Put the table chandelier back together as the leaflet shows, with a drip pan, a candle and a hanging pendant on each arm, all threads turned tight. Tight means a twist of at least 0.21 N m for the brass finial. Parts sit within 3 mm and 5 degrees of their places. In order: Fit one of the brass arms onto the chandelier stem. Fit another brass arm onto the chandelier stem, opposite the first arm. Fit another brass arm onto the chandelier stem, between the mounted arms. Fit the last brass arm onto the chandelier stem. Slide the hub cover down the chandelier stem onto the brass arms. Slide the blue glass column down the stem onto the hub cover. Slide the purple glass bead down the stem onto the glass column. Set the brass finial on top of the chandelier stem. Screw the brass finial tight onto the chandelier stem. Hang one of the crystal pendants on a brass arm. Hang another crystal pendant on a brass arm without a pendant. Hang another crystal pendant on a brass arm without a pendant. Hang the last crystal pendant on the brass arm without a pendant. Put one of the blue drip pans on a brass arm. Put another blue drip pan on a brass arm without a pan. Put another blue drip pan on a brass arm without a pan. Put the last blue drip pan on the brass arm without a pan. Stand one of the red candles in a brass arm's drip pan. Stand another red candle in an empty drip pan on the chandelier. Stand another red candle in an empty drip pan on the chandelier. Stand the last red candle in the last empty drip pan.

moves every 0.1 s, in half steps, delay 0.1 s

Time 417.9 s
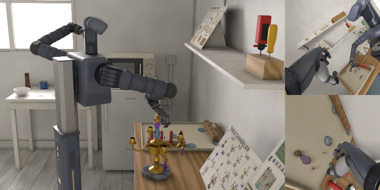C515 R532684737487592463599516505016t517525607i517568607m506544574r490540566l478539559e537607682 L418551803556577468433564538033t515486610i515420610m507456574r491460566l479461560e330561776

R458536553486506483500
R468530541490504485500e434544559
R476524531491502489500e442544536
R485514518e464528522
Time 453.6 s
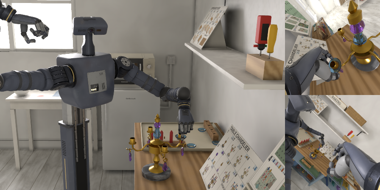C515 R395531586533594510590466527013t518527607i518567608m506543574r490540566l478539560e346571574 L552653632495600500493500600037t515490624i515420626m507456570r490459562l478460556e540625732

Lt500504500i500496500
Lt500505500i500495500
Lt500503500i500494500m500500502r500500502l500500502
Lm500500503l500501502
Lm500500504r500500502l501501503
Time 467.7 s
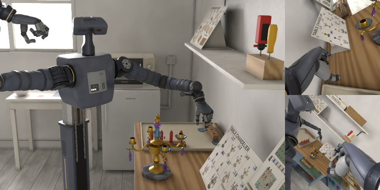C515 R395531586533594510590466527013t518527607i518567608m506543574r490540566l478539560e346571574 L588654673499600500456499590047t515496624i515411626m507456574r490460566l479461559e537612761

L570526594499478498500
L569526596499478498500
L569526596502478499500e494476522
L569532592502480499500
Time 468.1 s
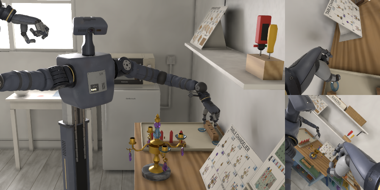C515 R395531586533594510590466527013t518527607i518567608m506543574r490540566l478539560e346571574 L605661697499600500440500580047t515496624i515411626m507456574r490460566l479461559e534606770

L566544587501480497500t500501500i500499500
L555568575501482497500
L546584562502486499500
L529594539502490499500
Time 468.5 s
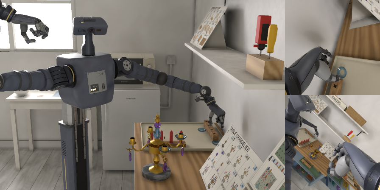C515 R395531586533594510590466527013t518527607i518567608m506543574r490540566l478539560e346571574 L617672712500600500431500572048t515496624i515410626m507456574r490460566l479461559e533608769

L512590518
L503570505
L502546499
L499522498
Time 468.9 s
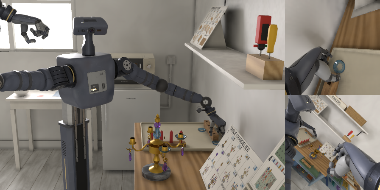C515 R395531586533594510590466527013t518527607i518567608m506543574r490540566l478539560e346571574 L620689716500600500428500570048t515496624i515410626m507456574r490460566l479461559e533619762

hold
L500500500
hold
L500502500
L500516500
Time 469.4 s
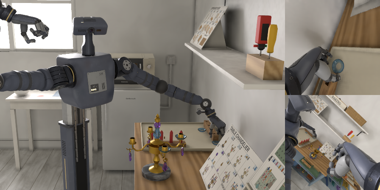C515 R395531586533594510590466527013t518527607i518567608m506543574r490540566l478539560e346571574 L620691716500600500429500570048t515496624i515410626m507456574r490460566l479461559e533620761

L500530500
L499530498499498498500
L500520500
L498510501
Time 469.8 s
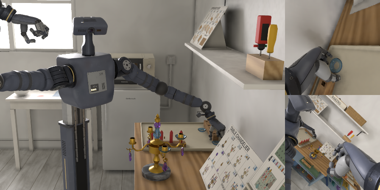C515 R395531586533594510590466527013t518527607i518567608m506543574r490540566l478539560e346571574 L620696716501600500428501570048t515496624i515410626m507456574r490460566l479461559e533623758

L500502500
hold
Lt500496500i500503500
Lt500495500i500510500
hold
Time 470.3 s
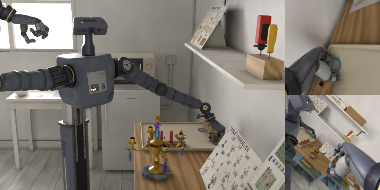C515 R395531586533594510590466527013t518527607i518567608m506543574r490540566l478539560e346571574 L620697716501600500428501569046t515495624i515411626m507456574r490460566l479461559e533624758

Lt500496500i500503500
Lt500496500i500502500
Lt500496500
Lt500501500i500500499
Lt501492500i501508499m500500499r500500499l500500499
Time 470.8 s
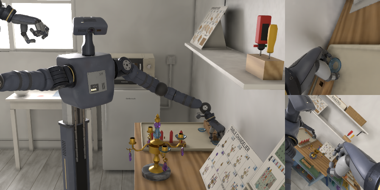C515 R395531586533594510590466527013t518527607i518567608m506543574r490540566l478539560e346571574 L620697716501600500428501569036t515489624i515419626m507456574r490460566l479461559e533624758

Lt501483498i501517497m500500497r500500497l500500497
Lt502477497i502522497
Lt501483498i501517498m500500497r500500497
Lt500487499i501514499m500500497r500500497l501499498
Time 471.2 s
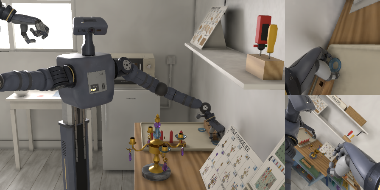C515 R395531586533594510590466527013t518527607i518567608m506543574r490540566l478539560e346571574 L620697716501600500428501569033t515487624i515421625m507456571r490460563l479461557e533624758

Lt500490499i501510499m500500497l501499498
Lt500493499i501507499m500500497r500500497l501499498
Lt500494499i500505499m500500497r500499497l500500498
L497498499500502500500t500496500i500503500r500499498l500499498
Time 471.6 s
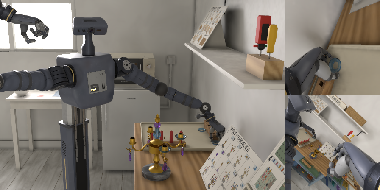C515 R395531586533594510590466527013t518527607i518567608m506543574r490540566l478539560e346571574 L620697716501600500428501569034t515488624i515421625m507456568r490460560l479460554e533624758

L490482494500506500500t500497500i500503500m500500501r500499500l500500501
L479466487500512500500t500498500i500503500r500500502
L453460473500524500500i500503500m500500503r500500503l500501503
L428456460501534502500m500500503r500501503
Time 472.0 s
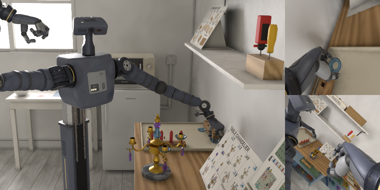C515 R395531586532594510590466527013t518527607i518567608m506543574r490540566l478539560e346571574 L616692714502600500433501574035t515488624i515420625m507456568r490459560l479460555e532622761

L410452449501544502500m500500503l500501502
L403448444500548500500e492452543
L399446442500550500500r500500501
L399446442499550503500
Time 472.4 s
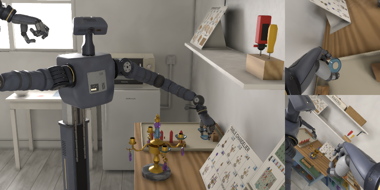C515 R395531586533594510590466527013t518527607i518567608m506543574r490540566l478539560e346571574 L597681703502600501461500592035t515488624i515420625m507456571r490460563l478461557e529613772

L400448443499550503500
L402446442499550503500
L399446442499550503500
L399446442500552500500
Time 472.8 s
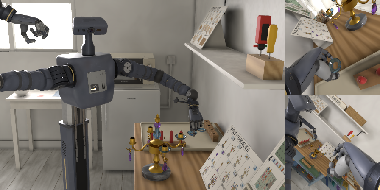C515 R395531586532594510590466527013t518527607i518567608m506543574r490540566l478539560e345571574 L574670690502600500498500600035t515488624i515420625m507456571r490460563l478461557e529605776

L399446442500552500500
L401446441499550503500
L402446442499550503500
L401446441500550500500
